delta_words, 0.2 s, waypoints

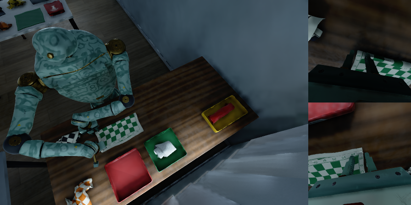R -359 970 105, -6 99 11, -87 0 -49, 32. L -420 971 224, 6 99 -11, 86 0 50, 33. Base. Camera 1005, 0 91 42, 100 0 0

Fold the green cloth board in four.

R left 1 down 12 near 1 tipaway 0 L down 10 near 1 B500500500
